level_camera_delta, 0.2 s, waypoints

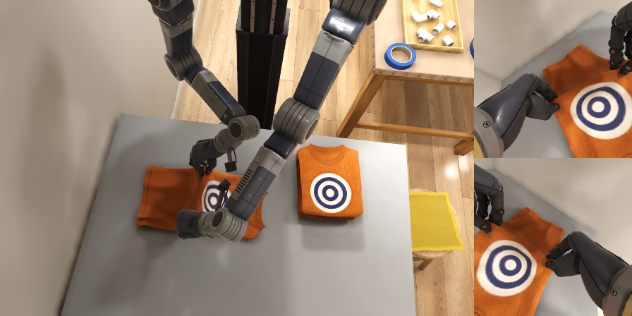R -116 1029 387, -5 98 -20, -100 -3 6, 1, tips 17 39 125, 22 54 127, 4 56 125, -12 47 122, -28 49 109. L -137 1031 229, 2 99 12, 99 0 -13, 2, tips 15 -39 124, 21 -56 127, 5 -55 125, -12 -47 122, -28 -49 109. Base. Camera 1890, -1 92 39, 100 1 0

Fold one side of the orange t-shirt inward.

R499481500500500500499t505545472i495469484m501489495r500500500l500500500 L500481500500500500498t506457474i497528485m500512494r500499500l500499500 B500500500
